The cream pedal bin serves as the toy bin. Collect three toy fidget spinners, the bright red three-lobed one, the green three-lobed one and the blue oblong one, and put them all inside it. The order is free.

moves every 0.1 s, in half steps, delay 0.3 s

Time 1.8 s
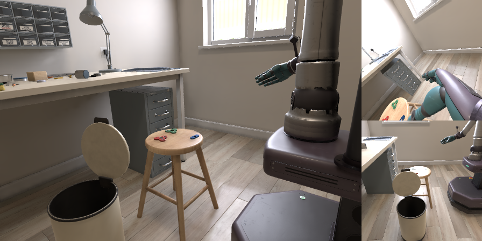C516 R589528502411543516523513596096t515488623i521606624m504606625r487607622l472604602e596446411

hold
Rm500498500
Ri498500500m500481499r500489501l500498501
Ri496500500m500456485r500458494l502476507
Ri495500500m502445462r502437467l506446496
Rm502459456r503449447l507439468
Ri498500500m502482469r502476457l505461455
Rl501488464
Rm500499494l500500486
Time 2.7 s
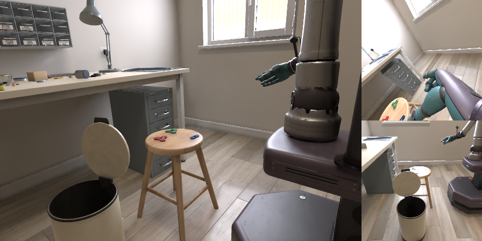C516 R589528502411543516523513596076t515488623i517605624m505553599r488550603l476563606e596446411

Rt500501500i500499500m500500495r500501495l500501494
R493504501500500497500t500511501i500489501
R480514504499502493500t500514501i500488501
R463526509498504486500t500514499i499485495
R445538514497508479500t500511493i500486488
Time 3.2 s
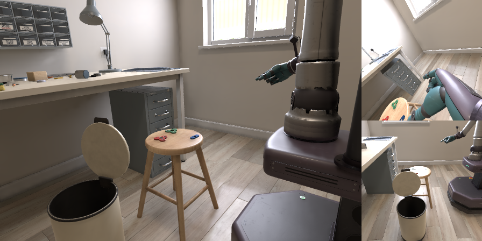C516 R589528503411543516523513596070t515489623i516604624m506544575r490539568l478538561e596446411

R427550520496510471500t500513485i500487483
R408562526494512466500t501510485i501491488
R398572529489514464500t500504491i501497494
R392576532484516466500t500501497i500501500l501500499
R389576529479518470500t500505498i500497499m500500499r500500498l501501498
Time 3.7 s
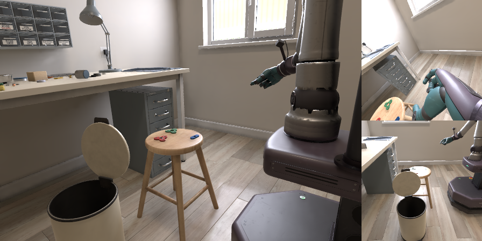C516 R580535505418554519529511595034t516512614i515579611m506544574r490540567l478539560e595446409

R389574529475520474500t500501499i500499499m501500500r500500499l501500500
R392570523473522481500t500503500i501496499m500500499l500500499
R400564517471524488500t500500499i500501500m500500501r500500501l500500501
R404558513473524494500
R407552510477526499500
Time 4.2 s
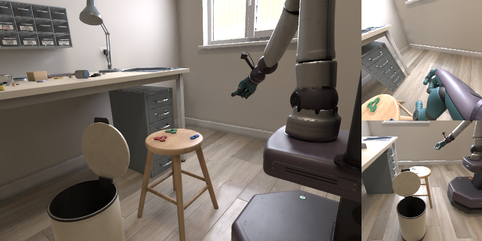C516 R558551512434572519542515590028t516517607i516576607m506544574r490540565l479539559e592447416

R407548507483528499500
R406544503487530501500e373532508
R402544498492532499500e360540490
R396544494499532499500e351550474
R386546489504534496500e340566455
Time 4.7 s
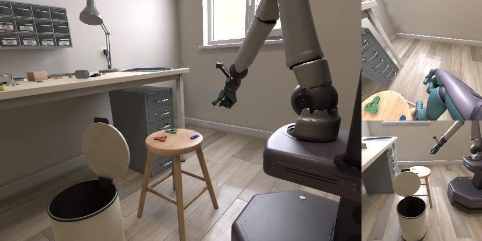C516 R538564515440578518559528576028t516517606i516576607m506544575r490540566l479539560e572452427

R378548485512536492500
R371548484516536488500
R368550481521534484500
R372548479522532480500
R384546480522528480500e382630433
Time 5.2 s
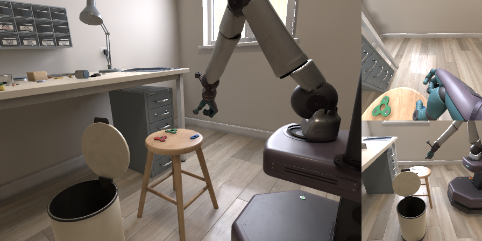C516 R516574514449579534577524559028t516517606i516576607m506544575r490540566l479539560e540465419

R402540480521522481500
R422532484518518484500
R444524488513512488500
R465516494509508492500
R480508496
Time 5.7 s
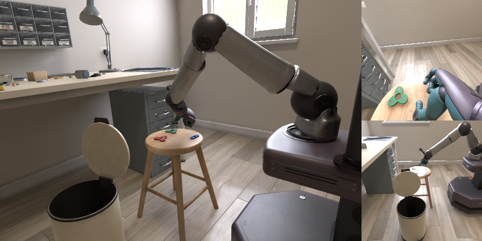C516 R495582511467579552588507547028t516517606i516576607m506544575r490540566l479539560e520485408

hold
hold
hold
hold
hold
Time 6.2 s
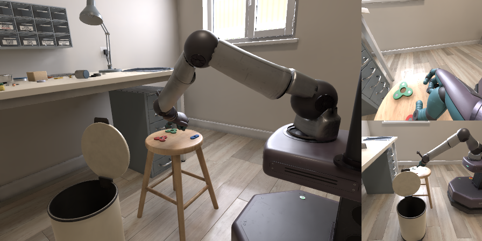C516 R489584510473577558590500543028t516517606i516576607m506544575r490540566l479539560e514495405

hold
R504498502
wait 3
R498502513496502498500
R493508528490502495500
R487514546485502492500
R484520557482500492500
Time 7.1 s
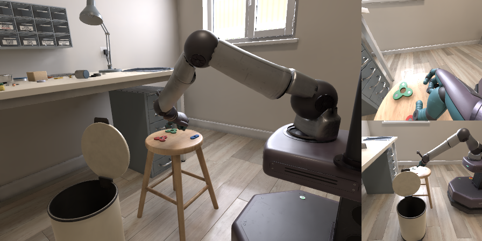C516 R489584511473577557590500543028t516517606i516576607m506544575r490540566l479539560e514495405

R484526557482500492500
R485532553483500493500
R490536541
R493536528493500498500
R496530517
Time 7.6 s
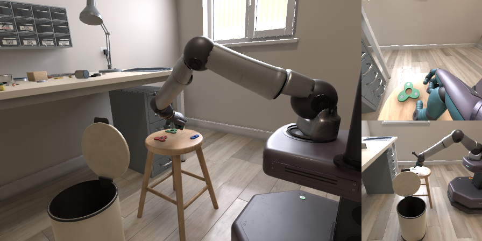C516 R487589519478584549591499542028t516517606i516576607m506544575r490540566l479539560e514498417

R497520508
R501510504
R501504501
hold
hold
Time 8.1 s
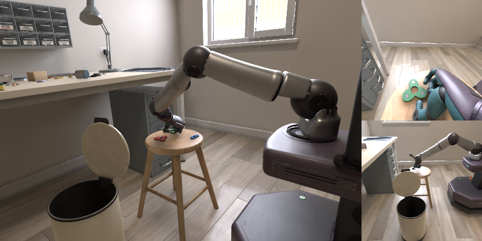C516 R485595524479586546591500542028t516517606i516576607m506544575r490540566l479539560e514504425

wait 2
R503502503
R502506506
R504510507
R502512509
R502512509
R502512509
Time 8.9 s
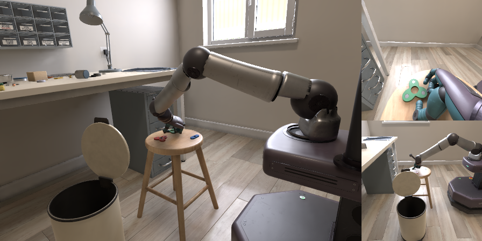C516 R485596524479586546591500542028t516517606i516576607m506544575r490540566l479539560e513505426

R504510507
R501498499
hold
hold
hold
